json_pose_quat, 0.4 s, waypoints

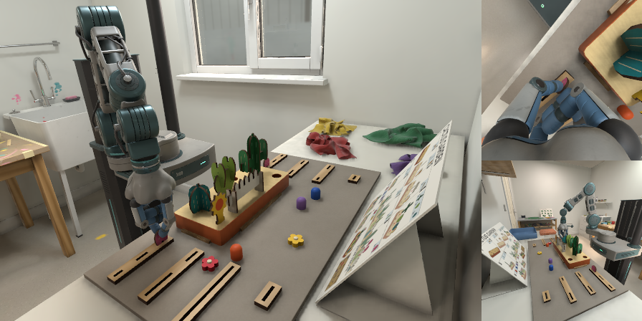R 386 -256 60, 0 0 -100, 100 7 0, 2, tips 0 -10 158, -23 0 96, 0 11 159, 16 0 125. Base. Camera 936 -580 477, -60 70 -39, 77 63 -6
{"arm": {"position": [0.386, -0.256, 0.060], "rotation": [0.001, -0.682, -0.731, 0.001], "gripper": 0.002, "thumb": [0.000, -0.010, 0.158], "index": [-0.023, 0.000, 0.096], "middle": [0.000, 0.011, 0.159], "ring": [0.016, 0.000, 0.125]}, "base": [0.000, 0.000, 0.000]}

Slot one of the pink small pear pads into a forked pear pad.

{"arm": {"position": [0.386, -0.253, 0.088], "rotation": [0.002, -0.682, -0.732, 0.000], "gripper": 0.000, "thumb": [0.000, -0.005, 0.155], "index": [-0.023, 0.000, 0.099], "middle": [0.000, 0.005, 0.155], "ring": [0.020, 0.000, 0.121]}}
